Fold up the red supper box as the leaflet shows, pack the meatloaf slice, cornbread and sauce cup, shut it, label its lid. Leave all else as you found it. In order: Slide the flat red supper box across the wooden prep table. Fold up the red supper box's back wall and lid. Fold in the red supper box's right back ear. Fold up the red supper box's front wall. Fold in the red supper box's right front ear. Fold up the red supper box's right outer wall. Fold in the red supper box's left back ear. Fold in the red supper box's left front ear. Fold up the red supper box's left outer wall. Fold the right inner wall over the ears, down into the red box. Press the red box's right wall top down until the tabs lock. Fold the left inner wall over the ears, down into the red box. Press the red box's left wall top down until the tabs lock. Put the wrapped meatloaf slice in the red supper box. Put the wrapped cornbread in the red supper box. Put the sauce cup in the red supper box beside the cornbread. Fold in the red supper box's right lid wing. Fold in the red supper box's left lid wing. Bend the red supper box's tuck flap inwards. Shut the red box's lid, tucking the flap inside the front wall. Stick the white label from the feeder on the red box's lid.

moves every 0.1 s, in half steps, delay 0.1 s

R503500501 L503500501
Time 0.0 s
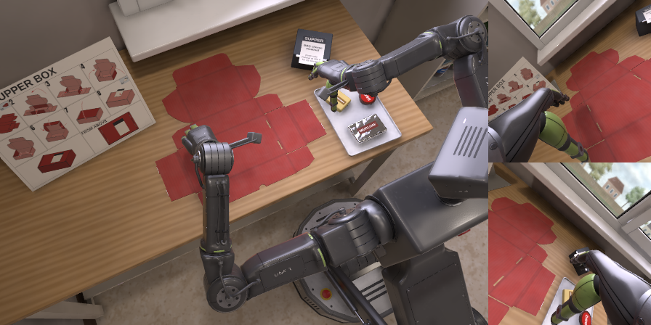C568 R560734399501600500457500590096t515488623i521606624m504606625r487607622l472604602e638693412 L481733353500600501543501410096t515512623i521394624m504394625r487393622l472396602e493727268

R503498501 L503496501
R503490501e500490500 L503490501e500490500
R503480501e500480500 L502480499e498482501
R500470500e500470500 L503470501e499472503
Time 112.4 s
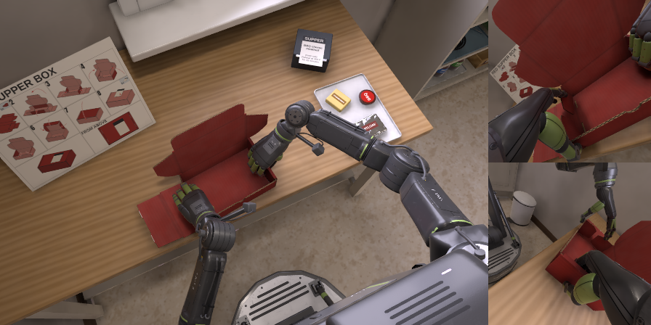C568 R520772356496600497421495439004t516542621i520562624m504560624r488561620l472562609e597713331 L474761323493599511555513417096t510500622i522385620m506374620r486382617l469390598e471741227

R501500498
hold
R501502498i499483494m500491497r500498500l500499500
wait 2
R501500498t500515494i500489496m500494497
Rt500504499i500497499m500499499r500501500
Rt500499500i500502500m500502500r500502500l500502500
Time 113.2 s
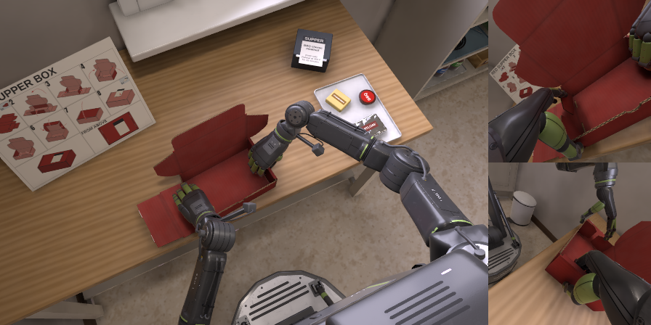C568 R520772355496600497421495439004t516541622i521561625m504560624r488559620l472560609e598713331 L474761323493599511554513417096t512500622i522385620m505374620r486382617l469390598e471741227

Rt500497500i500504500m501504500r500505500l500504500
Rt500491500i500507500m500507500r500507500l500508500
Rt499473501i500520500m500520500r500517501l501516501
Rt499465502i500529500m500525501r500523502l498527500
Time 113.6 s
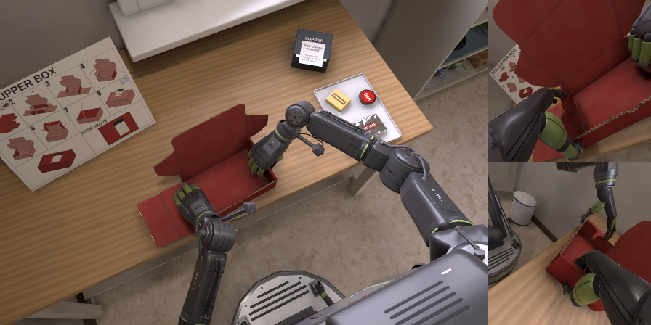C568 R520772355496600497421495439024t516531623i520571625m504569625r488568621l472568609e598713331 L474761323493599511554513417096t512500622i522385620m505373620r486382617l469390598e471741227

Rt499472502i500520500l500523499
Rm500512500r500514500l501514498
Rr500507499l502505498
Rm500502500
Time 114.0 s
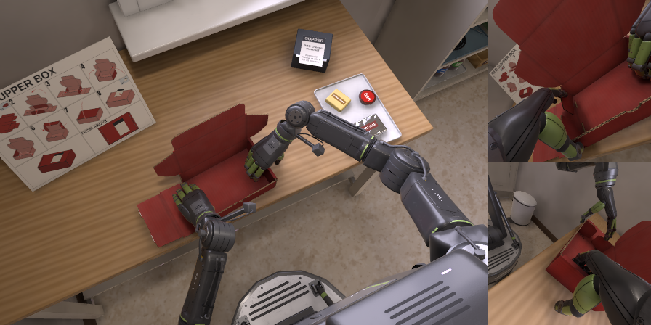C568 R520772355496600497421495439072t515504624i520591625m504590625r488589622l472591608e598713331 L474761323493599511554513417096t512500622i522385620m505373620r486382617l469390598e471741227

hold
hold
Rr500501500
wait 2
R498496499
R495484502500502500500
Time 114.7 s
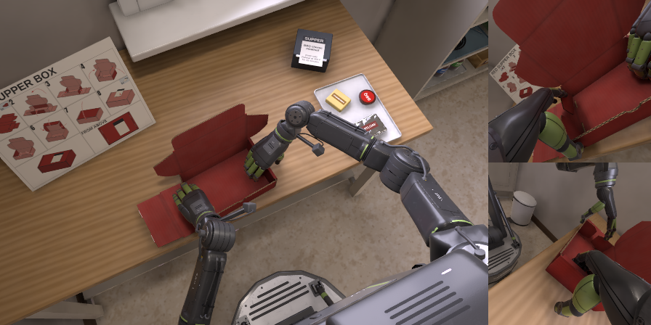C568 R520771355496600497421495439073t515503624i520591625m504591625r488591622l473593608e598713331 L474761323493599511554513417096t512500622i522385620m505373620r486382617l469390598e471741227

R491468505501506498500e504484511
R489458506504508497500e507478514
R488448503505512494500
R490430498509518486500
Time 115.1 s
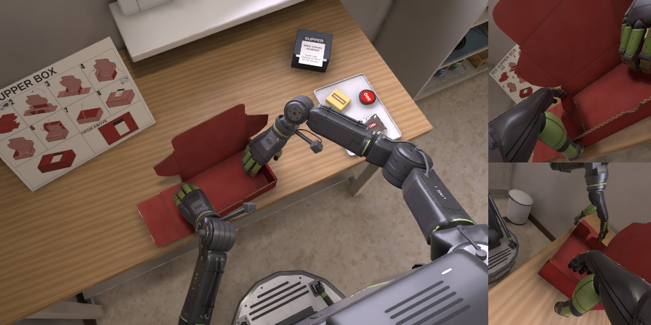C568 R518761356500600500416500445073t515503624i520591625m504591625r488591622l473593608e599709334 L474761323493599511554513417096t512500622i522385620m505373620r486382617l469390598e471741227

R487428494511522481500
R476464491513518477500
R466502488513514473500
R462516487512512470500
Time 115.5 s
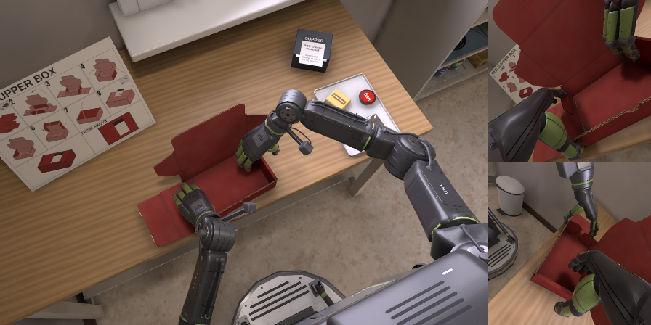C568 R513755355520598508412521457073t515503624i520591625m504591625r488591622l473593608e594704337 L474761323493599511554513417096t512500622i522385620m505373620r486382617l469390598e471741227

R462518487514512471500
R464518488513512473500
R469518490512510479500
R485520493507506490500
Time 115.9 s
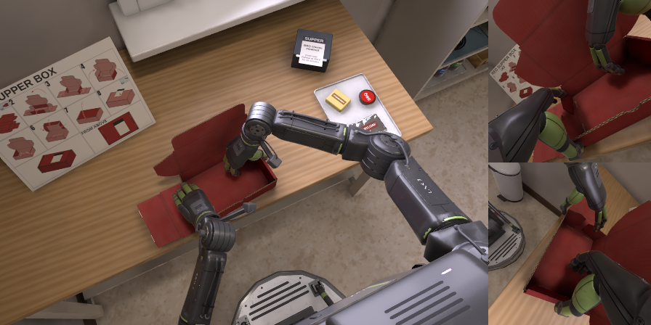C568 R507758353537592514414539467073t515503624i520591625m504591625r488591622l473593608e580701335 L474761323493599511554513417096t512500622i522385620m505373620r486382617l469390598e471741227

R497520496
R500512500500500500500
R500504500
hold
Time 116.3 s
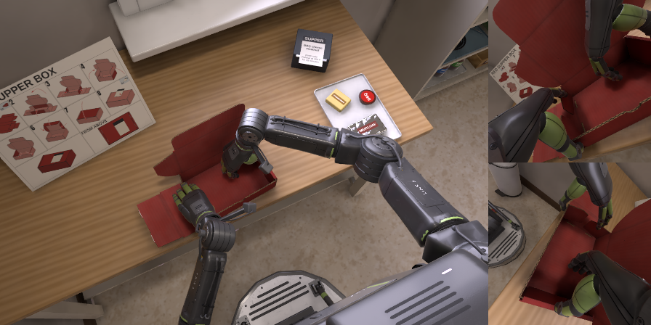C568 R506760353538591514415541468073t515503624i520591625m504591625r488591622l473593608e578702335 L474761323493599511554513417096t512500622i522385620m505373620r486382617l469390598e471741227

hold
R503504499
R501508498
R500510500
R500512500
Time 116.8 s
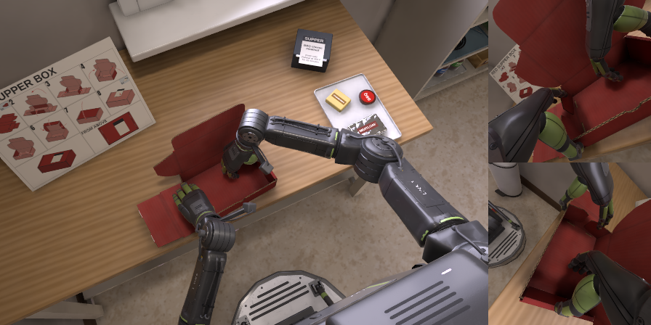C568 R506761352538591514415541468073t515502624i520591625m504591625r488591622l473593608e578702334 L474761323493599511554513417096t512500622i522385620m505373620r486382617l469390598e471741227

R503514499t500501500
R504516500
R505520503 L501510498t500498500
R505522503t500504501 Lt499497500
